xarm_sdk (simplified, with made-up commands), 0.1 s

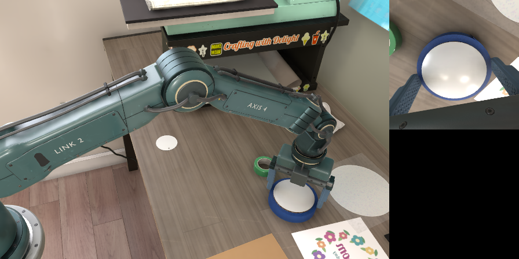R 449 -427 37, 0 0 -100, 0 -100 0, 108. Camera -123 -445 714, 66 32 -68, 45 -89 1
arm.set_servo_cartesian([448.9, -427.0, 37.3, -179.9, 0.1, 0.0])
arm.set_gripper_position(832)

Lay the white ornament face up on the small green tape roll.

arm.set_servo_cartesian([449.4, -423.4, 50.3, -179.9, 0.1, 0.0])
arm.set_gripper_position(577)
